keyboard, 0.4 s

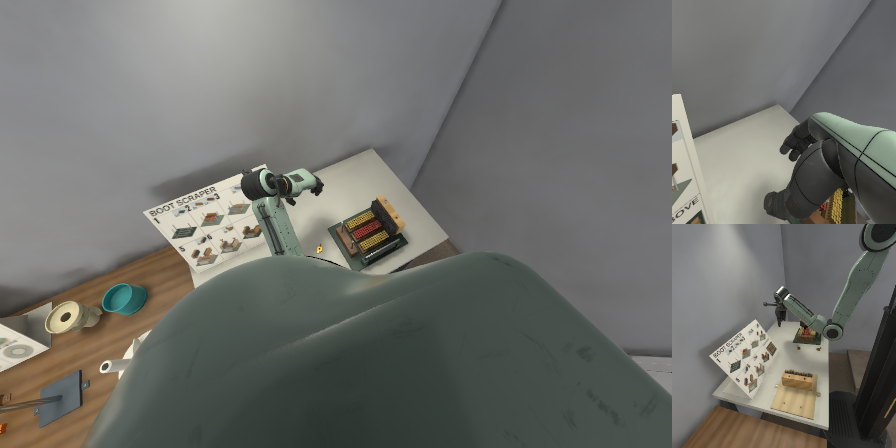R -124 670 470, -3 99 10, 69 -6 72, 64, tips 20 14 149, 28 98 150, 5 97 150, -16 99 146. Base. Camera 890, 0 89 46, 100 0 0

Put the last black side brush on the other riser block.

> d1 w1 B 0 0 3.6
